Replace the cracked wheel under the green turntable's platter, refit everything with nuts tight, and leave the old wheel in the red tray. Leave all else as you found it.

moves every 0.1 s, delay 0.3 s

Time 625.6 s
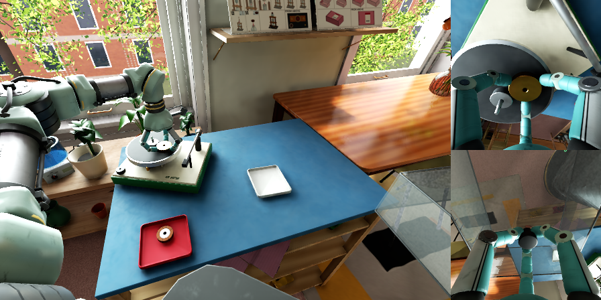C538 R616557281500600500409500541015t500487644i514510644m487510645e638524220 L448607393500600500591500458050t500533634i529484633m471484633e408542334 E524538

Rt503529480 L499501499t500496500
Rt503529480 Lt500500501i497501499m502502499
Rt503529480 Lt500496498i489506495m510507495
Rt503529480 Lt500490495i482510491m517511491
Rt503529480 Lt500487494i481511490m520511490
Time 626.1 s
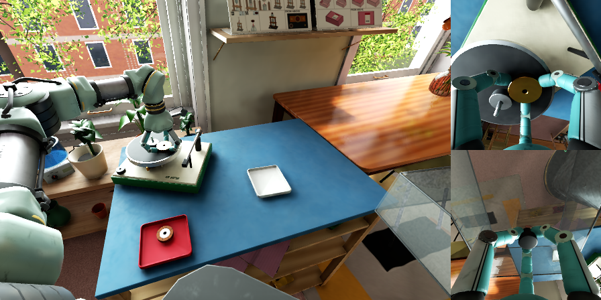C538 R616557281500600500409500541015t500487644i514510644m487510645e638524220 L448608393500600500591500458050t500530633i529483635m471482635e408542335 E524538

Rt503529480 Lm519509491
Rt503529480
Rt503529480m545477447
Rt503529480 Li482510491
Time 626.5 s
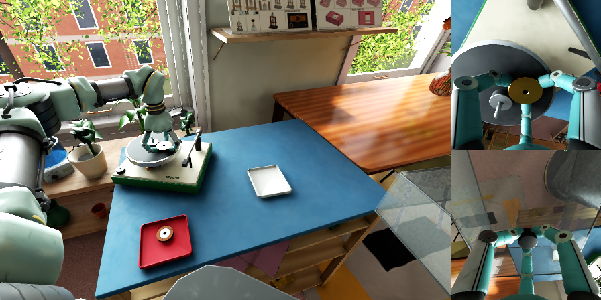C538 R616557281500600500409500541015t500487644i514510644m487510645e638524220 L448608393500600500591501458045t500529633i527485633m473485633e408542335 E524538

Rt503529480
Rt503529480i454475438 L500495499
Rt503529480 L500490499
Rt503529480 L500480499
Rt503529480 L500470499
Rt503529480 L500466499
Rt503529480 L500467498
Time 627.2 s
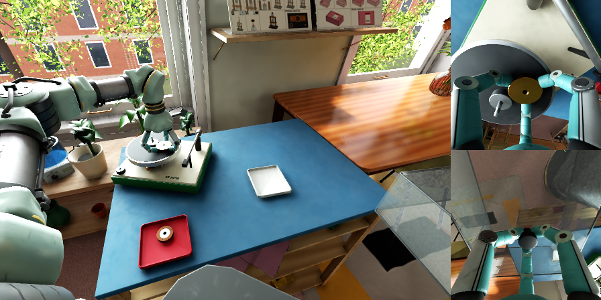C538 R616557281500600500409500541015t500487644i514510644m487510645e638524220 L448607392500600500591500458045t500529633i527485633m473485633e408542334 E524538

Rt503529480 L499476498
Rt503529480 L499485499
Rt503529480 L499493499
Rt503529480
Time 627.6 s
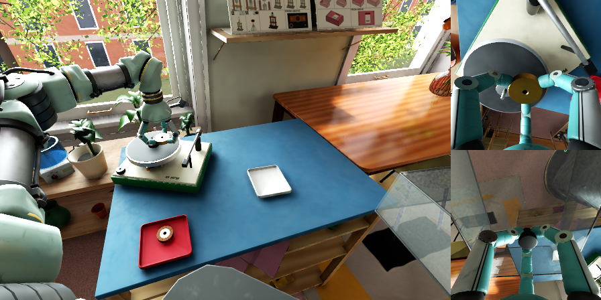C538 R615557281500600500409500541015t500487644i514510644m487510645e638524220 L448598392500600500591500458045t500529633i527485633m473485633e408537334 E524538

Rt503529480
Rt503529480
Rt503529480 L499497499
Rt503529480 L494497501
Rt503529480 L486498504
Rt503529480 L478498508
Rt503529480 L472498511
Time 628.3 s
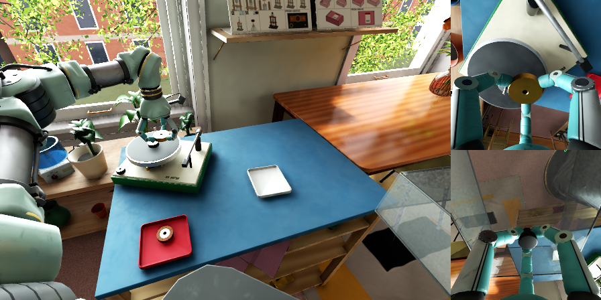C538 R616557281500600500409500541015t500487644i514510644m487510645e638524220 L448596392500600500591500458045t500529633i527485633m473485633e408537334 E524538

Rt503529480 L473499510
Rt503529480 L478500508
Rt503529480 L486500504t500488493i482509491m519508491
Rt503529480 L492499502
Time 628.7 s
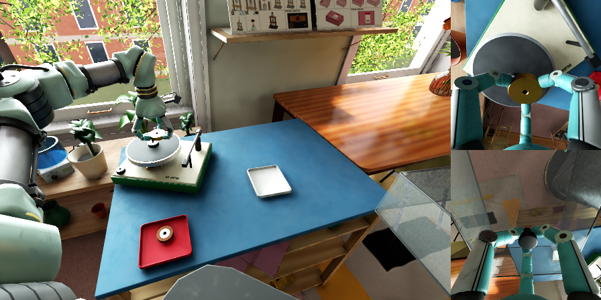C538 R615557281500600500409500541015t500487644i514510644m487510645e638524220 L443596395500600500591500458045t500529633i527485633m473485633e408537333 E524538

Rt503529480
Rt503529480
Rt503529480
Rt503529480
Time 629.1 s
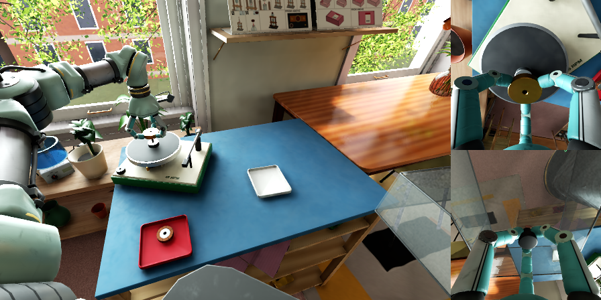C538 R616557281500600500409500541015t500487644i514510644m487510645e638524220 L438597397500600500591500458045t500529632i527485634m473484634e407537333 E524538

Rt503529480
Rt503529480 L500500498
Rt503529480 L500503498
Rt503529480 L500505498
Rt503529480 L500505499
Rt503529480 L500503499
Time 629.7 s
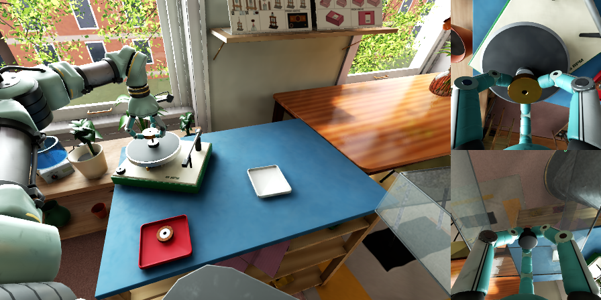C538 R616557281500600500409500541015t500487644i514510644m487510645e638524220 L437597397500600500591500458045t500529632i527485634m473484634e407538333 E524538

Rt503529480 L500501499
Rt503529480
Rt503529480
Rt503529480
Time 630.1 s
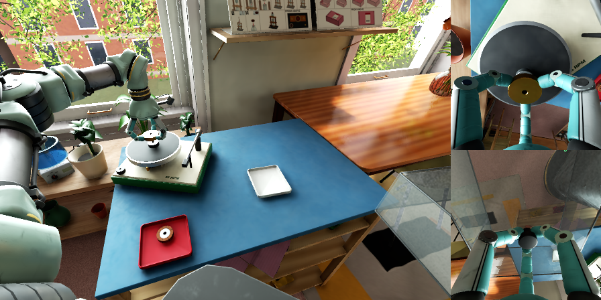C538 R616557281500600500409500541015t500487644i514510644m487510645e638524220 L438599397500600500591500458045t500529632i527485634m473484634e407539333 E524538

Rt503529480
Rt503529480
Rt503529480 L500501498
Rt503529480 L500505498
Rt503529480 L500508498
Rt503529480 L500510499
Rt503529480 L500509499
Rt503529480 L500508499
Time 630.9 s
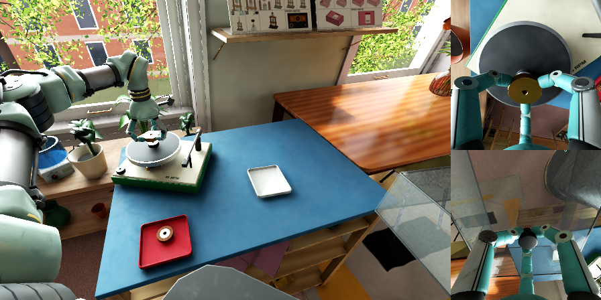C538 R616557281500600500409500541015t500487644i514510644m487510645e638524220 L438601397500600500591500458045t500529632i527485634m473484634e407540333 E524538

Rt503529480 L500504499
Rt503529480 L500502498t500491495i485507493m515507493
Rt503529480 Lt500496498i494503498m506503498
Rt503529480 Lt500501500i500500501m500500501
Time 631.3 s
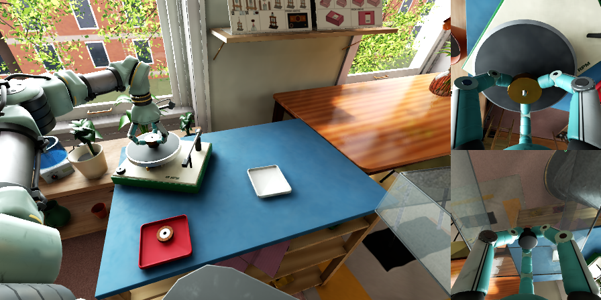C538 R616557281500600500409500541015t500487644i514510644m487510645e638524220 L438604397500600500591500458045t500529632i527484634m473484634e407541333 E524538

Rt503529480 Lt500502500i501499503m499499503
Rt503529480 Lt500503500i502499505m498499505
Rt503529480 L499500499t500504502i502499506m497498506
Rt503529480 Lt500506506i504498506m496498506
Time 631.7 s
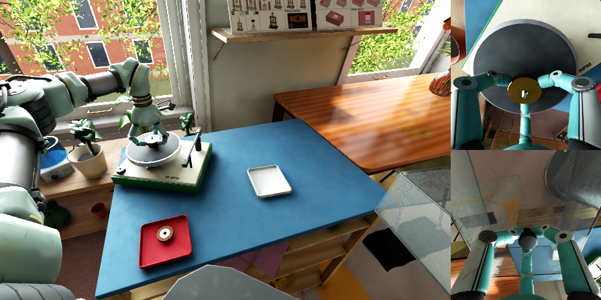C538 R616557281500600500409500541015t500487644i514510644m487510645e638524220 L438604397500600500591500458047t500529632i528484634m472483634e407541334 E524538

Rt503529480 Lt500505506i502499502m498499501
Rt503529480 Li500500498m500500498
Rt503529480 Li499500497
Rt503529480
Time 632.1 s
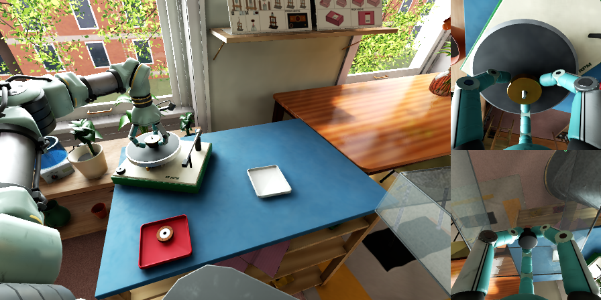C538 R616557281500600500409500541015t500487644i514510644m487510645e638524220 L438605397500600500591500458058t500535637i533481642m467481642e407541334 E524538

Rt503529480
Rt503529479
Rt503529479
Rt503529480
Rt503529480
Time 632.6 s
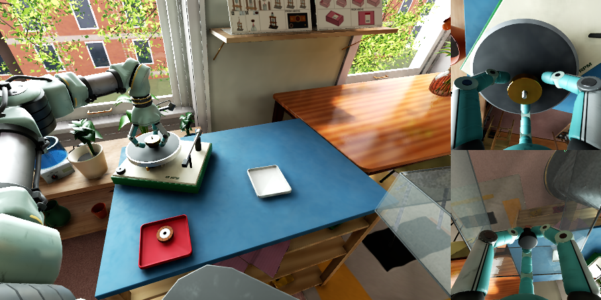C538 R616557281500600500409500541015t500487644i514510644m487510645e638524220 L438605397500600500591500458059t500537639i532481639m468481639e407541334 E524538

Rt503529480
Rt503529479 L500497499
Rt503529479 L500488498500499499500
Rt503529480 L499477498500496499500
Rt503529480 L496465496500483499500
Rt503529479 L492459493500467500500t500499498i498501496m502502496
Rt503529479 L489466490500451500500t500496495i496502494m504503494
Rt503529480 L487478488500440500500t500496495i496502494
Rt503529480 L486489487500435500500t500497496i496503497m504502497
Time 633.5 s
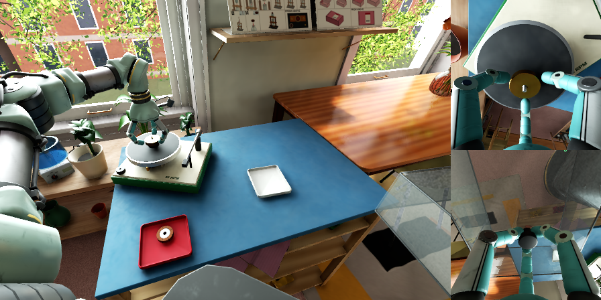C538 R616557281500600500409500541015t500487644i514510644m487510645e638524220 L437598397500600500594500465058t500537639i532481639m468481639e406538332 E524538

Rt503529479 L485495487500432500500t500498498i496503499m504502499
Rt503529479 L485498487500431500500t500498499i497502500
Rt503529480 L485498487500431500500t500497500
Rt503529480 L485499487500431500500t500497500
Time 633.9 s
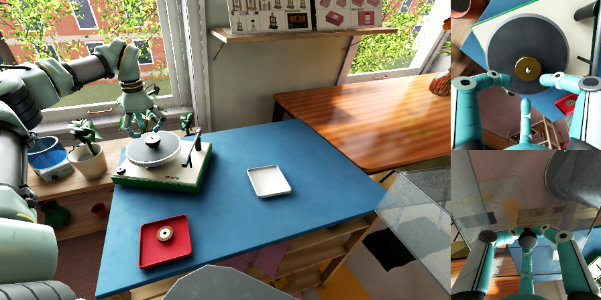C538 R616557281500600500409500541015t500487644i514510644m487510645e638524220 L434592395500600500599500516048t500533633i527484633m472484633e403537330 E524538

Rt503529479 L485499487500431500500t500500501
Rt503529479 L485499487500431500500t500499500i495503498m505503498
Rt503529479 L485499487500431499500t500498500i499500500m500501500
Rt503529480 L485499487500431499500i501499500m499500500
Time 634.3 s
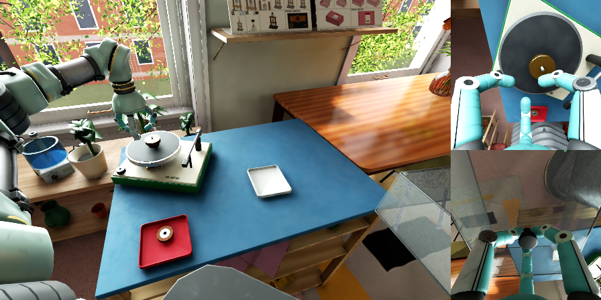C538 R616557281500600500409500541015t500487644i514510644m487510645e638524220 L430591391500600500564500577042t500530633i524486633m475486633e398539327 E524538

Rt503529480 L485498487500431499500
Rt503529479 L486498487499431500500
Rt503529479 L485499487499431500500
Rt503529479 L486499487499431500500
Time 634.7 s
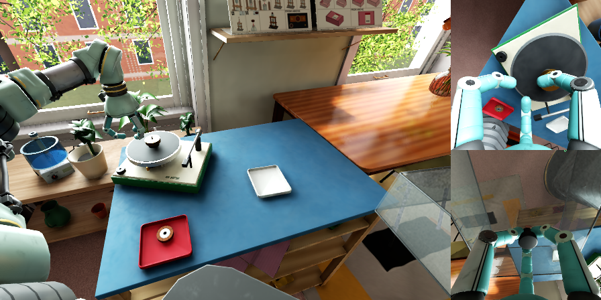C538 R616557281500600500409500541015t500487644i514510644m487510645e638524220 L425592387500600501489499599039t500528633i523486632m476487632e393542323 E524538

Rt503529480 L485499487500431500500
Rt503529480 L485499487500431500500e490503490
Rt503529479 L485498487500430500500e490505490
Rt503529479 L486498488500431500500e491503490
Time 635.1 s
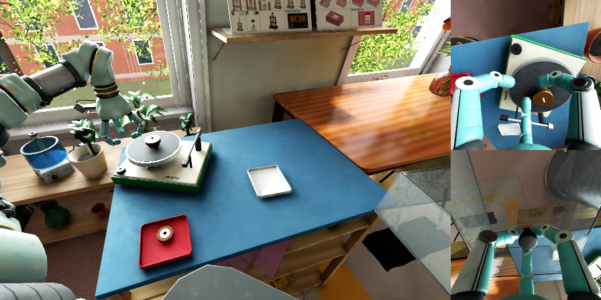C538 R616557281500600500409500541015t500487644i514510644m487510645e638524220 L421592384500600500432500574040t500528633i524486632m476486632e390544321 E524538

Rt503529479 L485501488500431500500e491507491
Rt503529480 L486513488500433500500
Rt503529480 L487528488500437500500
Rt503529479 L490545491500451500500
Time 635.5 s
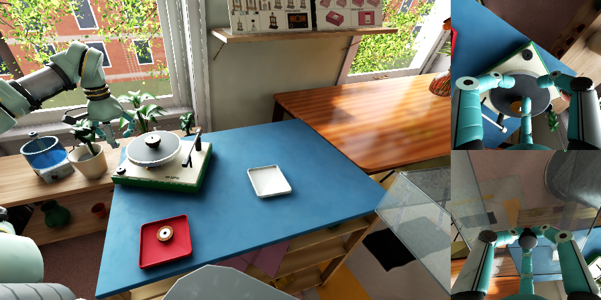C538 R616557281500600500409500541015t500487644i514510644m487510645e638524220 L416592381500600500401500510040t500528633i524486632m476486632e386546318 E524538

Rt503529479 L493557493500468499500
Rt503529480 L497554496
Rt503529479 L498544497500493499500
Rt503529479 L500527498
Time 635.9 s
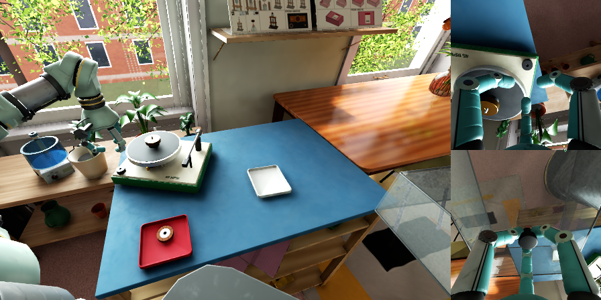C538 R616557281500600500409500541015t500487644i514510644m487510645e638524220 L412598378500600500415500447040t500528633i524486632m476486632e383550314 E524538

Rt503529479 L500514499
Rt503529480
Rt503529480
Rt503529479
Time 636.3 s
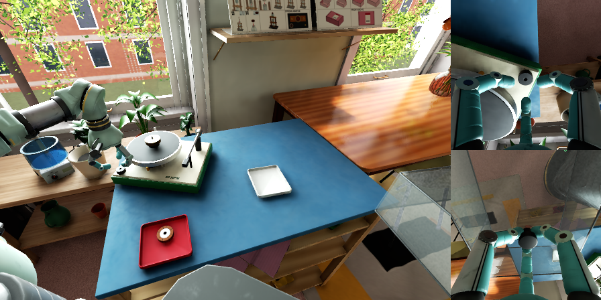C538 R616557281500600500409500541015t500487644i514510644m487510644e638524220 L412614377500600500424500435040t500528633i524486632m476486632e382555313 E524538

Rt503529479
Rt503529479 L500499498
Rt503529479 L500505498500501500500
Rt503529480 L501512498
Rt503529480 L500517498
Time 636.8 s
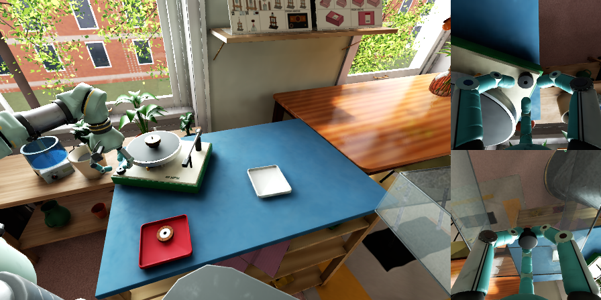C538 R616557281500600500409500541015t500487644i514510644m487510645e638524220 L412615377500600500424500435040t500528633i524486632m476486632e382555313 E524538

Rt503529479 L501517498500501500500t500497499i497502500m503501500
Rt503529479 L500513498t500495499i496502500m504502500
Rt503529479 Lt500495500i496502500m504502500
Rt503529479 Li496502500m504502500
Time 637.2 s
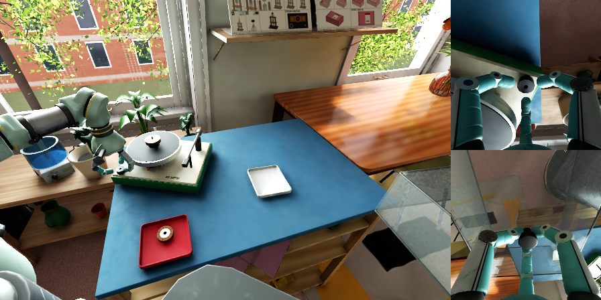C538 R616557281500600500409500541015t500487644i514510644m487510645e638524220 L412619377500600500423500436040t500528633i524486632m476486632e382555313 E524538

Rt503529479 L500500499t500498500i496503500m504502500
Rt503529480 Lt500497500i496503500m504502500
Rt503529479 Lt500497500i499501500m504502500
Rt503529479 Lt500500499i498501499m502501499
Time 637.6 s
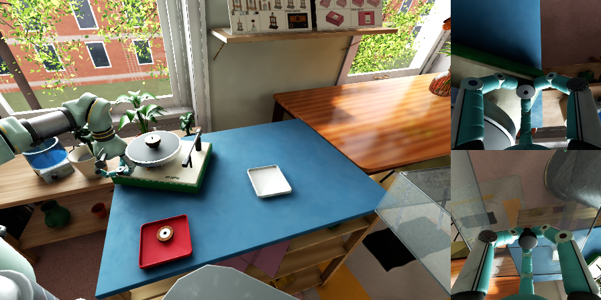C538 R616557281500600500409500541015t500487644i514510644m487510645e638524220 L412622376500600500423500437028t500522633i519489632m481489633e382556313 E524538

Rt503529479 Lt500497497i493503496m506504496
Rt503529479 Lt500496497i492504495m507504495
Rt503529479
Rt503529479 L500498499
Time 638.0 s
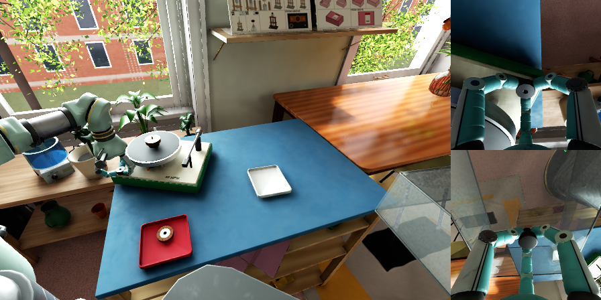C538 R616557281500600500409500541015t500487644i514510644m487510645e638524220 L412622377500600500423500437026t500522632i518490632m482490633e382556313 E524538

Rt503529479 L500494499
Rt503529479 L500487499
Rt503529479 L500473499
Rt503529479 L501459500
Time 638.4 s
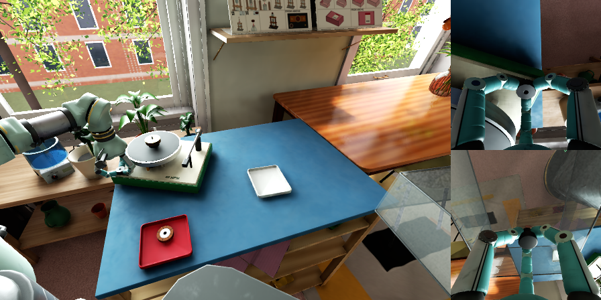C538 R616557281500600500409500541015t500487644i514510644m487510644e638524220 L412622377500600500423500437025t500521632i517490632m483491632e382556313 E524538

Rt503529479 L507445505500496500500
Rt503529479 L516439512500490500500
Rt503529479 L531446525500481500500e529480531
Rt503529479 L544460535500473501500
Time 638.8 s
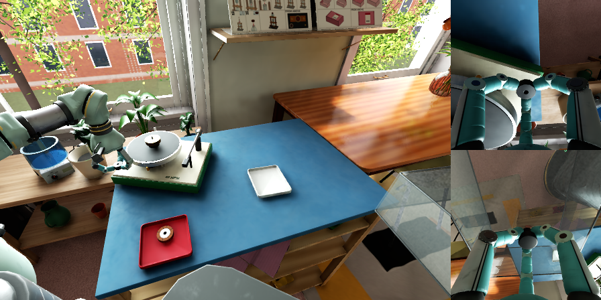C538 R616557281500600500409500541015t500487644i514510644m487510645e638524220 L412614377500600500423500436025t500521632i517490632m483491632e382555313 E524538

Rt503529479 L553477543500468501500
Rt503529479 L556488545500467501500
Rt503529479 L548495539500471500500t500495498i493505496m508503496
Rt503529479 L538497529501477500500t500495497i491505495m509504495
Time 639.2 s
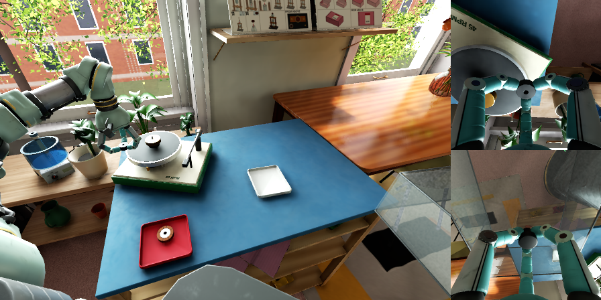C538 R616557281500600500409500541015t500487644i514510644m487510644e638525220 L423598386500600500440500420025t500521632i517490632m483491632e392549324 E524538

Rt503529479 L523498517t500494497
Rt503529479 L512498508501492500500
Rt503529479
Rt503529479
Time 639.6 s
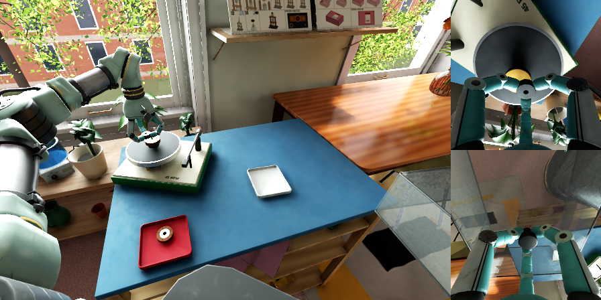C538 R615557281500600500409500541015t500487644i514510644m487510645e638525220 L435597396500600499462499408025t500521632i518490632m483490632e403548332 E524538

Rt503529479
Rt503529479
Rt503529479 L500499499
Rt503529479 L500501499
Rt503529479 L499503500
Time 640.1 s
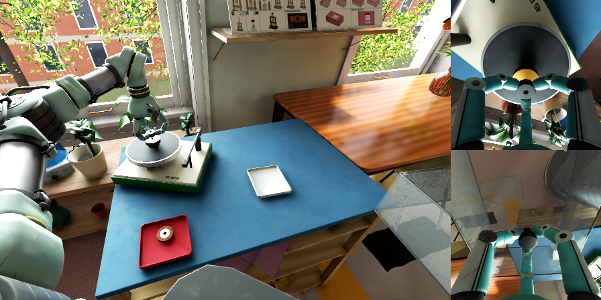C538 R616557281500600500409500541015t500487644i514510644m487510645e638525220 L437597398500600500466500406025t500521632i518490632m483490632e407548334 E524538

Rt503529479 L499505500
Rt503529479 L499506500
Rt503529479 L500506499
Rt503529479 L500505499
Rt503529479 L500504498i490505494m509505494
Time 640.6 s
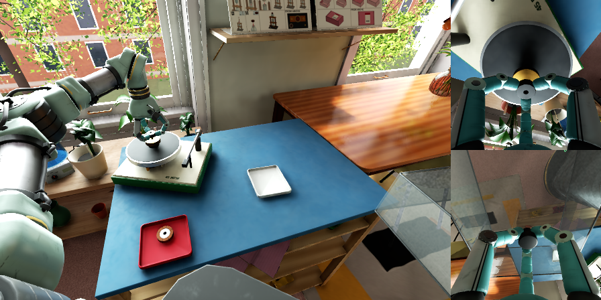C538 R616557281500600500409500541015t500487644i514510644m487510645e638525220 L437599398500600500466500406025t500521632i518490632m483490632e407548334 E524538

Rt503529479
Rt503529479
Rt503529479 Lt500495497i492505495m509504495
Rt503529479 Lt500494497i491506495m510504495
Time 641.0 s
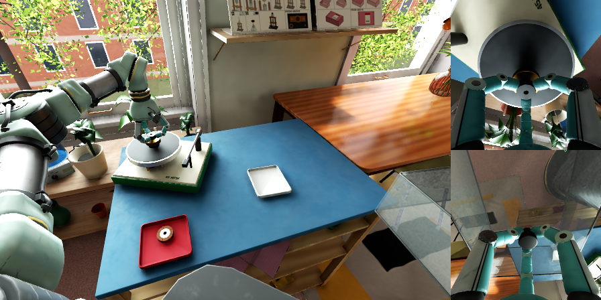C538 R616557281500600500409500541015t500487644i514510644m487510645e638525220 L437601398500600500466500406024t500521632i517490631m483491632e407549335 E524538

Rt503529479
Rt503529479 L500499499500503500500m510504494
Rt503529479 L500499499500520500500
Rt503529479 L500499499500542500500
Rt503529479 L500499499500560500500
Rt503529479 L501499499500570500500
Rt503529479 L501499499500574500500
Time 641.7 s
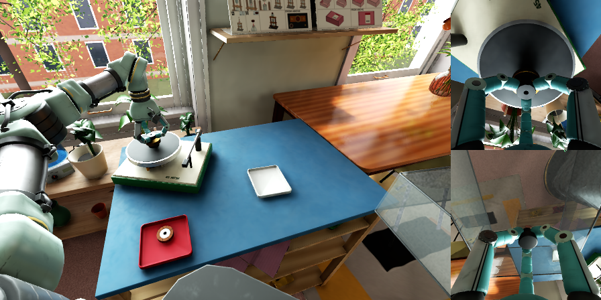C538 R616557281500600500409500541015t500487644i514510644m487510645e638525220 L437601398500600500463500407024t500521632i517490632m483491632e407549334 E524538

Rt503529479 L501499499501575500500
Rt503529479 L500499498501576500500
Rt503529479 L500499498501576500500
Rt503529479 L500499498500576500500
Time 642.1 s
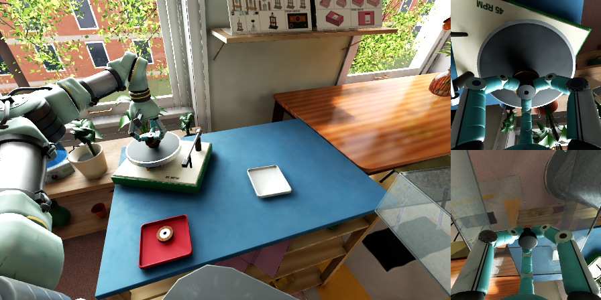C538 R616557281500600500409500541015t500487644i514510644m487510645e638525220 L437601398500600500409500458024t500521632i517491632m483491632e407547334 E524538

Rt503529479 L500499498500575500500
Rt503529479 L500499498500575500500
Rt503529479 L500499498500576500500
Rt503529479 L500499498500576500500
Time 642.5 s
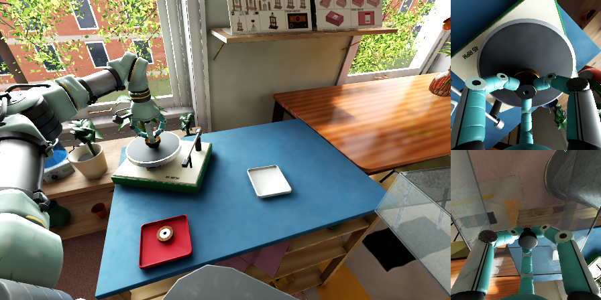C538 R616557281500600500409500541015t500487644i514510644m487510644e638525220 L437601398500600500403500526024t500521632i517491632m483491632e406546334 E524538

Rt503529479 L500499498500576500500
Rt503529479 L500499498501576500500
Rt503529479 L500499498501576500500
Rt503529479 L499499499500576500500
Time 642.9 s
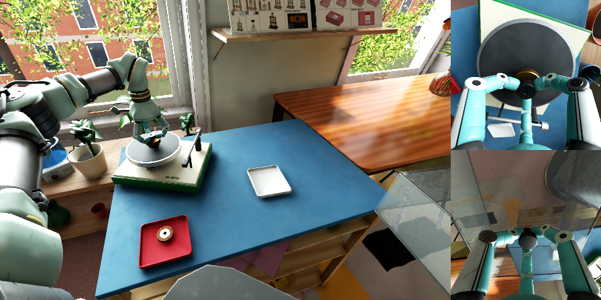C538 R616557281500600500409500541015t500487644i514510644m487510645e638525220 L437601398500600500459500591024t500521632i517491632m483491632e406544334 E524538

Rt503529479 L499499499500576500500
Rt503529479 L499499499500576500500
Rt503529479 L499499499500576500500
Rt503529479 L499499499501576500500
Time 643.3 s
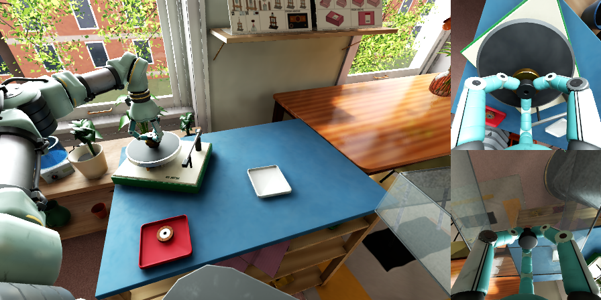C538 R616557281500600500409500541015t500487644i514510644m487510645e638525220 L437601398500600500526500596024t500521632i517491632m483491631e406543333 E524538

Rt503529479 L499499499500575500500
Rt503529479 L500499499500575500500
Rt503529479 L500499499500576500500
Rt503529480 L500499499500576500500
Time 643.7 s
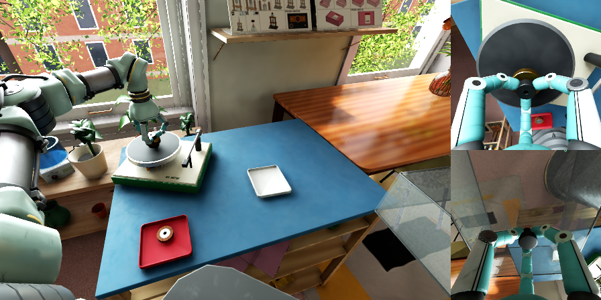C538 R616557281500600500409500541015t500487644i514510644m487510645e638525220 L437601398500600500591500540024t500521632i517491632m483491632e406541333 E524538

Rt503529480 L500499499500576500500
Rt503529479 L500499500500576500500
Rt503529479 L500499499501573500500
Rt503529480 L500499499501556500500
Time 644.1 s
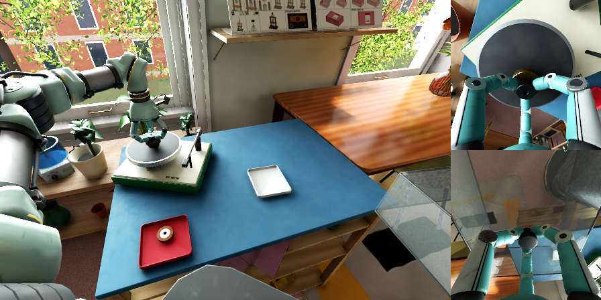C538 R616557281500600500409500541015t500487644i514510644m487510645e638525220 L437601398500600500596500473024t500521632i517491632m483491632e407540333 E524538

Rt503529480
Rt503529479 L500499499500516500500
Rt503529479
Rt503529480
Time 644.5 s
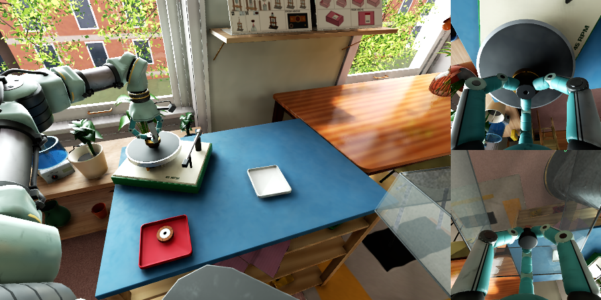C538 R616557281500600500409500541015t500487644i514510644m487510645e638525220 L437601398500600500552500415024t500521632i517490632m483491632e407539333 E524538

Rt503529480
Rt503529480
Rt503529479 Lt500495497i492505495m507504496
Rt503529480 L500499499500499500500t500498499i497502499m503501499
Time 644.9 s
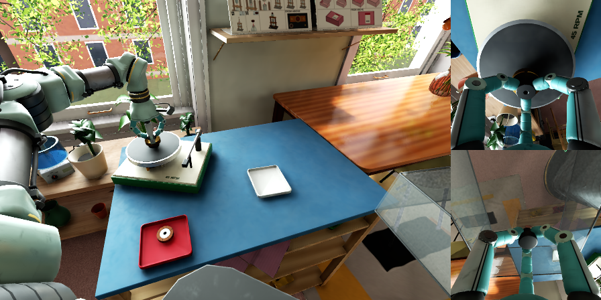C538 R616557281500600500409500541015t500487644i514510644m487510645e638525220 L437601398500600500540500408024t500521632i517490632m483491632e407538333 E524538

Rt503529480 L500499499500496500500t500501500i501500500m499500500
Rt503529480 L500499499500478500500t500502500i502499500m499499500
Rt503529480 L500499499500456500500t500503500i502499500m498498500
Rt503529480 L500499499500437500500i502499500
Rt503529480 L500498498500427500500
Rt503529480 L500498498500423500500i501499500m499499500
